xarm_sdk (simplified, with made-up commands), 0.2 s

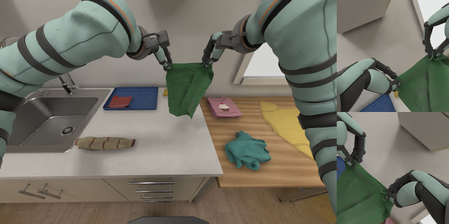R 508 -119 1237, 35 18 -92, 92 11 37, 0, tips 14 38 103, 19 47 105, 6 47 106. L 513 1 1226, 26 -42 -87, -94 11 -34, 0, tips 16 -39 103, 19 -48 106, 4 -35 102. Base. Head 0 35. Camera 153 -1 1364, 73 0 -68, 0 -100 0
right.set_servo_cartesian([507.9, -119.3, 1237.2, 158.0, -7.2, 99.7])
right.set_gripper_position(0)
right.move_thumb(13.6, 37.9, 102.5)
right.move_index(18.6, 47.2, 105.4)
right.move_middle(5.8, 46.9, 105.9)
left.set_servo_cartesian([513.2, 0.6, 1226.4, -158.8, -21.5, -105.0])
left.set_gripper_position(0)
left.move_thumb(16.3, -38.6, 102.6)
left.move_index(19.0, -48.1, 105.8)
left.move_middle(3.5, -35.2, 101.7)
base.move(0.0, 0.0, 0.0)
head.move(0.0, 35.0)

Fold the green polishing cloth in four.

right.set_servo_cartesian([509.1, -122.9, 1237.4, 157.9, -6.8, 99.0])
right.move_thumb(16.4, 62.4, 88.5)
right.move_index(16.7, 27.1, 94.9)
right.move_middle(4.4, 36.0, 99.4)
left.set_servo_cartesian([513.9, 4.7, 1226.8, -158.7, -21.5, -104.9])
left.move_thumb(17.3, -63.6, 87.6)
left.move_index(15.8, -26.0, 94.7)
left.move_middle(3.8, -31.3, 99.1)
base.move(0.0, 0.1, 0.0)
